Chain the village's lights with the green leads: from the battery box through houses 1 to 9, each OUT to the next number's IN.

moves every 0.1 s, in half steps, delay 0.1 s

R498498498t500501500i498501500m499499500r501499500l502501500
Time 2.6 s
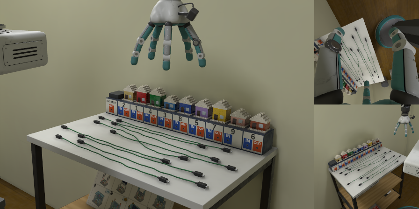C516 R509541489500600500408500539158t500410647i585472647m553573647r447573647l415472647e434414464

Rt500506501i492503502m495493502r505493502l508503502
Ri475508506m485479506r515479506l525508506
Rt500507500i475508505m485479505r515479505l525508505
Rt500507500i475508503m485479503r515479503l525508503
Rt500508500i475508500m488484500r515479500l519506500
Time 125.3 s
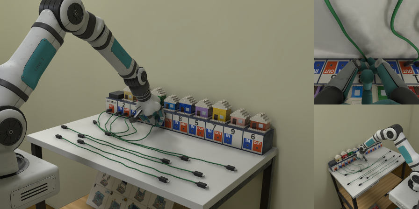C516 R501625607533585541496458590015t500513626i487509608m509503647r515481582l495496645e435513511

hold
hold
Rt500514476m501503499l490497501
Rm506509501
Rm507508501l490497501
Rm507508500l490497500
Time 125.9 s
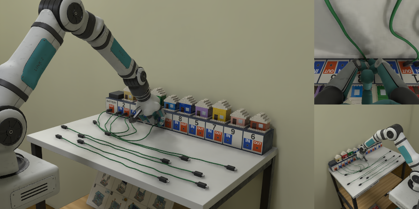C516 R501624608533585542496457590020t500514626i487509608m513510647r515481582l486494646e435513510

Rt500514474m502506500l494499501
Rm498503500l498500501
Rm496501500l501502501
Rt500514476m497500500
Rm498500500
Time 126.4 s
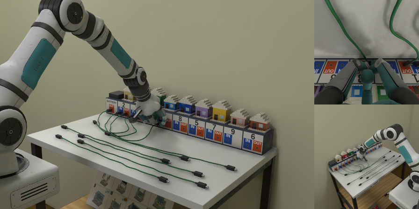C516 R501624608533585542496457590022t500513626i487509608m512515647r515481582l482494646e435513510

hold
hold
R490486485t500514474
R477474475500498500500
R455468475500488500500
R438474487500476500500t500514476
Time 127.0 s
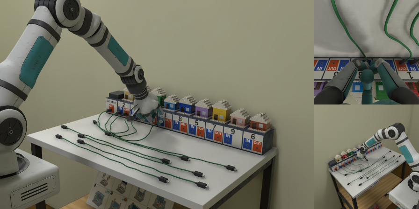C516 R496620604531585543492457590022t500513625i487509608m511515647r515481582l483494646e432509506

R430486502500466500500
R427496513500462500500
R426498521500460502500
R422496523500456502500t500514474
R412496524500450500500
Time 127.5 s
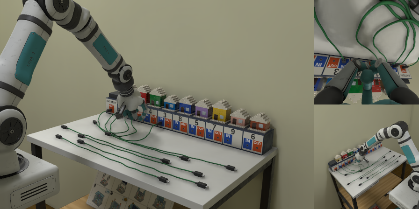C516 R475619608515585551462457582022t500513626i487509608m511515647r515481582l483494646e427505504

R403498528500446500500
R395498532500440500500t500514476
R393498533500438502500
R401496532502444502500
R416498526502452502500
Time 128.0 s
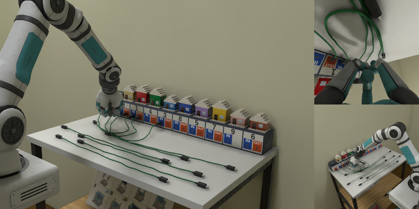C516 R450619616490585552429457556022t500514626i487509608m511515647r515481582l483494646e424506506

R438498517500464500500t500514474
R459498511500476500500
R480498504
R494498501500496502500t500514476
hold
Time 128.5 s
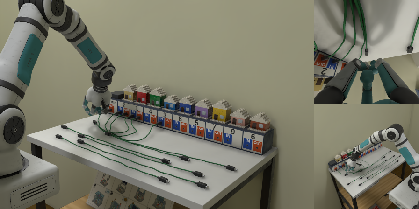C516 R437619620478585548418457537021t500513625i487509608m511515647r515481582l483494646e422508511

hold
hold
R500518500t500514474
R498540502500498500500
R497546506
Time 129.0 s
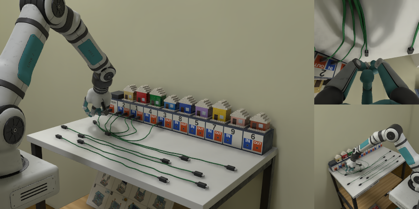C516 R437623621477585548418457537021t500513625i486509608m511515647r515481582l483494646e423510513

R495536509502498500500t500514476
R497518506
R498504500
hold
Rt500514474
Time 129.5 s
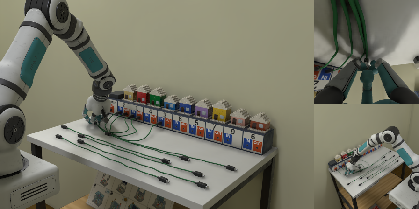C516 R436628623477585548417457536022t500514626i487509608m511515647r515481582l483494646e423513516

hold
hold
Rt500514476m490487494l516505493
Rm487483487l520507487
Rm487483486l520506486
Rm486484485l519508485
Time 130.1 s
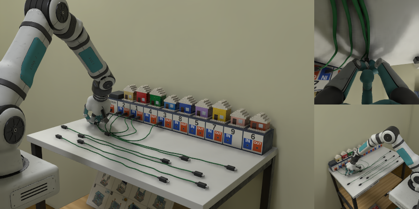C516 R436628623477585548417457536017t500513626i487509608m508508644r515481582l490495643e423513516

Rt500514474m484487485l518511485
hold
hold
Rt500514476
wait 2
R500480498500504500500
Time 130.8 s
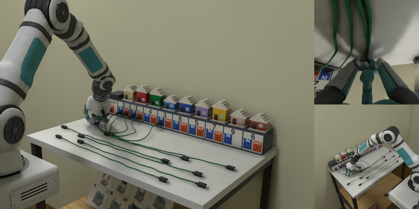C516 R436628623477585548417457536017t500513626i487509608m509507643r515481582l491494643e423513516

R502460498500512500500
R509448495500524500500
R523450491500538500500
R549468488500550500500
R569488486500556500500
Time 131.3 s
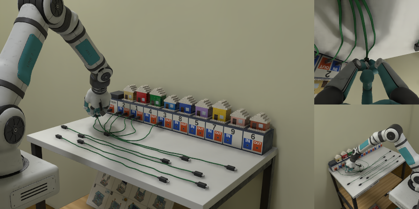C516 R440618622488585552427457553017t500514625i487509608m509507643r515481582l491494643e420507509

R573500485500554500500
R567498486500550500500
R561498485500544500500
R557500485500542498500
R555500486502540498500
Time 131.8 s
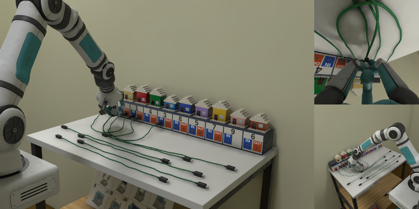C516 R457618619510585552455457578017t500513626i487509608m509507643r515481582l491494643e421506508

R555498486502538500500
R556498483502536500500
R558500483502536498500
R561510491502532498500
R563518501502526498500
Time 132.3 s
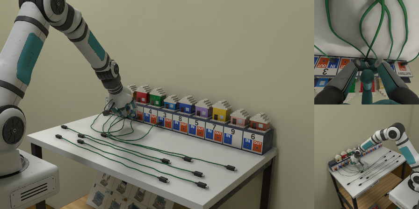C516 R474619615529584546486456589017t500514626i487509608m509507643r515481582l491494643e424508509

R551524508502516500500
R532520512
R515510506500502500500
hold
R500496498
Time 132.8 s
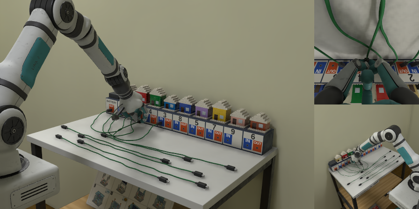C516 R484624617534584543495456589017t500514626i487509608m509507643r515481582l491494643e428513514

hold
R500498498
hold
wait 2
R507496505
R512496513
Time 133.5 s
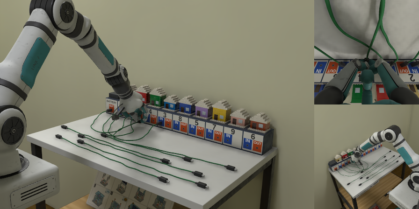C516 R484624617534584543495456589017t500514626i487509608m509507643r515481582l491494643e428513514

R514496514
R511496511
R509496509
R509498509
R509498509
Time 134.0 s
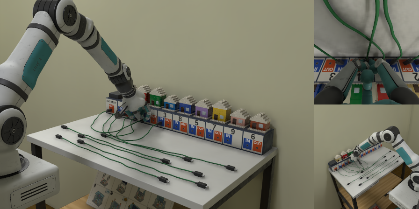C516 R486624621534584543495456589017t500514625i486509608m509507643r515481582l491494642e429515516

R512498513
R514500513
R514500513
R509500511
hold
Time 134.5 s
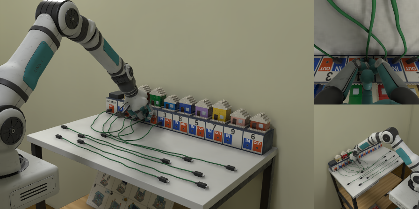C516 R489624624534584543495456590017t500513626i487509608m511503641r515481582l494491641e431518518

R500500498
R495500491
R495500491
hold
hold
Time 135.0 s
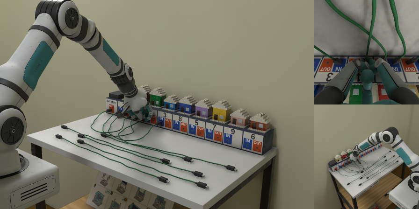C516 R488624623534584543495456589017t500514626i487509608m510506642r515481582l492494642e430517517

hold
Rt500515474m506509500l490497500
hold
Rt500514477m506509500l490497500
Rm505508501l489497502
Rm499502503l497501504
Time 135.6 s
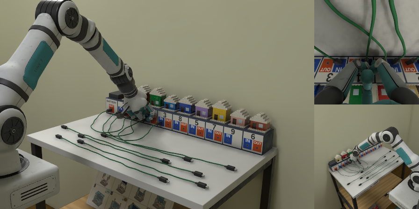C516 R488624623534584543495456589023t500514626i487509608m515515642r515481582l482491642e430517517

Rt500514476m496499503l502503503
Rt500514475m495497502l504504502
Rt500514474m497498502l503502502
hold
Rt500514476m499500501l501501501
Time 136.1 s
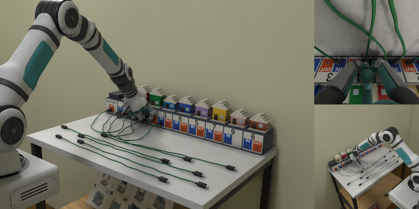C516 R488624623534584543495456589022t500514625i486509608m512515646r515481582l482494646e430517517

hold
hold
R490484483
R482472466498504502500t500514475
R489468443498516502500t500514474
R507478423498528502500
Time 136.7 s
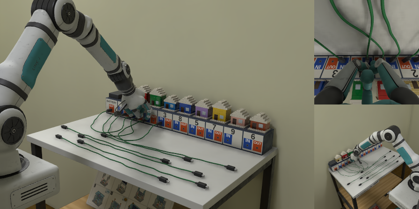C516 R485620618534584542498456590022t500514626i487509608m511515646r515481582l483494647e429513515

R527488406498542502500t500514476
R543494400498554500500
R550498395498560500500
R553500389500564500500
R557500385500566500500t500514475
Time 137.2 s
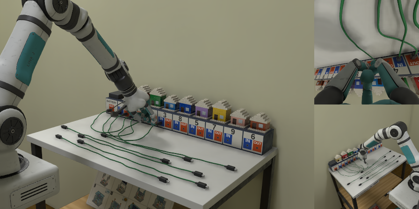C516 R497619589549585520542457580022t500514626i487509608m511515646r515481582l483494647e427505504

R557498385500566500500t500514474
R559498386498566500500
R559500386498566500500t500514476
R559500386498566500500
R559498388498564500500
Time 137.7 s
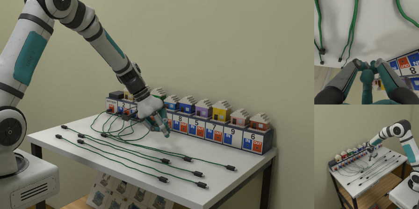C516 R511619561552585492577457546022t500514626i487509608m511515646r515481582l483495647e430504500

R554498397500558500500
R548500412500550500500t500514475
R535500436498538500500t500514474
R523498457498524500500
R512498479500512498500t500514476
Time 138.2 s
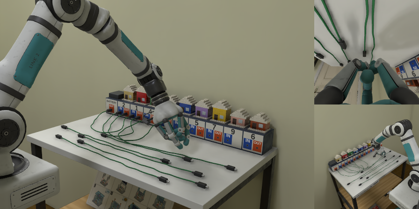C516 R523619537542585469590458507022t500514625i486509608m511515646r515481582l483495647e438506497

hold
hold
R498498498
Rt500514474
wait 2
Rt500514476
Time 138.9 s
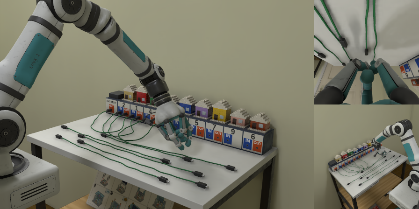C516 R523619536543585468590457505022t500514626i486509608m511515646r515481582l483495647e439506497

hold
R500500498
hold
Rt500514474
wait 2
R502520496t500514476
R505542495
R509546491
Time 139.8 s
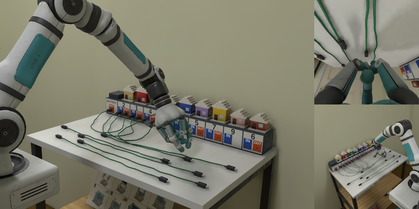C516 R524623536542585468590457505022t500514626i486509608m511515646r515481582l483495647e441508498

R511536491500498500500
R505520491t500514474
R502506496
hold
Rt500514476
hold
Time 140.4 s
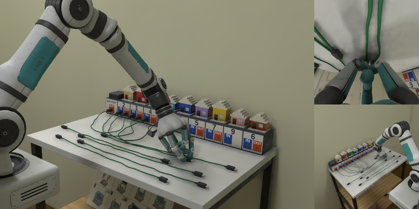C516 R525629535543585468590457506022t500514626i486509608m511515646r515481582l483495647e443510500

hold
Rm491487494l516505493
Rt500514474m487483487l521506487
Rm488483486l520506486
Rm486485485l519508485
Rt500514476m484487485
Rm482488485
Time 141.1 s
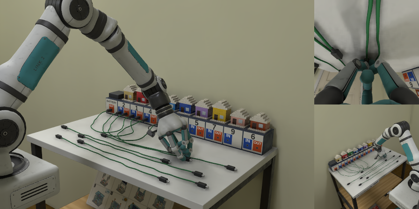C516 R525629535543585468590457506017t500514625i486509608m509506643r515481582l491493643e443510499

hold
Rm483488486
Rt500514474
hold
hold
R500480498500494500500
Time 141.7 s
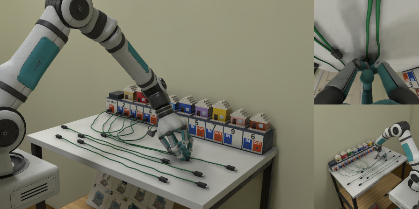C516 R525629535543585468590457506016t500514625i486509608m508507642r515481582l491493643e443510500

R498462498500486500500
R496450502500470500500
R497452512500454500500
R500468532500444500500
R500488550500438500500
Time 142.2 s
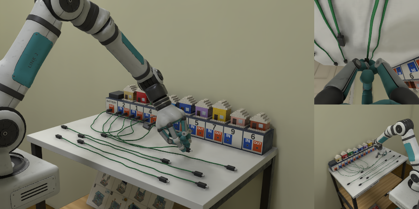C516 R525620536548585478587457525016t500513626i486509608m508507642r515481582l491493643e437504494

R501500558500436502500
R501500560502436502500
R499500561502438500500
R497498561502438498500
R489498564500442500500
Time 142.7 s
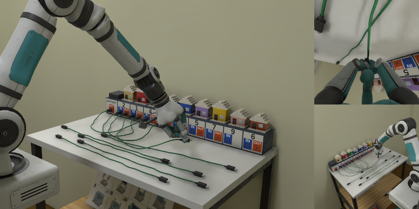C516 R525619555552585511555457572016t500514626i486509608m508507642r515481582l491493643e435503492

R480498569500446500500
R463500579502450498500
R448500589502452498500
R433500596502456500500
R427500599502460500500
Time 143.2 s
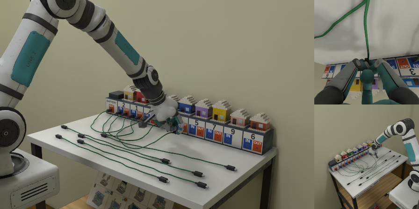C516 R516619577542584534516457589016t500513625i486509608m508507642r515481582l491493643e435504496

R440508592504466498500
R461518581504476498500
R487522558502486500500
R502522536
R506514515
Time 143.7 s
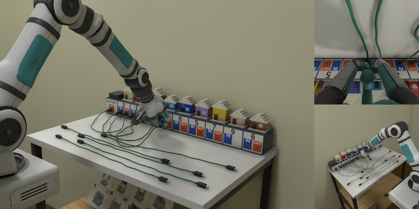C516 R505623598534583543495455589016t500513625i486509608m508507642r515481582l491493643e436510505

hold
hold
hold
hold
R507496505
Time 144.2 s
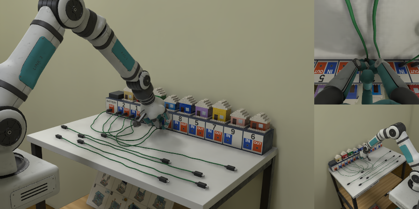C516 R506624600534583544495455589016t500514626i486509608m508507642r515481582l491493643e436511506

R511494511
R512494513
R511496511
R509498509
R509498509
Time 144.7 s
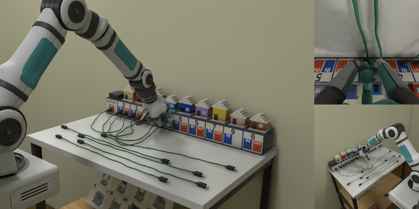C516 R508624603534583544495455589016t500513625i486509608m508507642r515481582l491493643e438512508

R507498509
R509498509
R511500511
R511500511
R511498509
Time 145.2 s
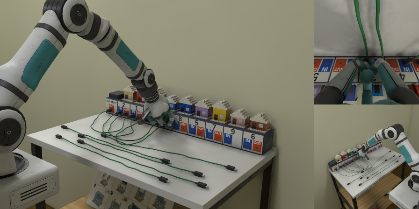C516 R509624605534584543495456589016t500513625i486509608m510504641r515481582l494490642e439514509

hold
R504500502
R502500498
hold
hold
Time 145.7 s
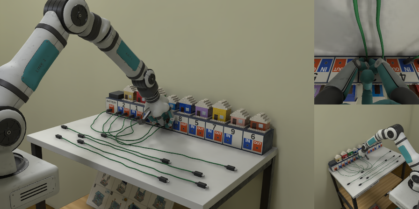C516 R510624605534583544495455589016t500513626i486509608m510504641r515481582l494489642e439514509

Rm497501498l500503498
Rt500514476m506509500l490498500
Rm505509500l489498500
Rm505509500l489498500
Rm506512503l492499502
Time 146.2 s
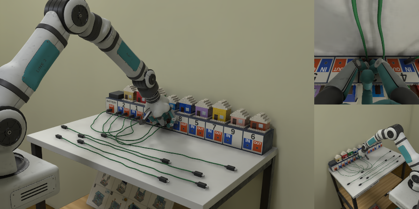C516 R510624605534583544495455589020t500513626i486509608m513509640r515481582l487488641e439515510

Rt500514474m507513505l497500502
Rm507511507l501500502
Rm504502505
Rt500514476m502495503
Rm501489501
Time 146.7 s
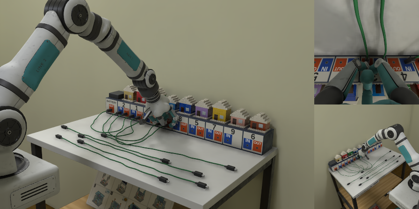C516 R510624605534583544495455589027t500513625i486509608m517520644r515481582l481487644e439514509

Rm500485498
R498502498m501486495
R498500496t500514475m500492494
R493500489498500502500t500515474m503505498
R486500482496500502500m501513500
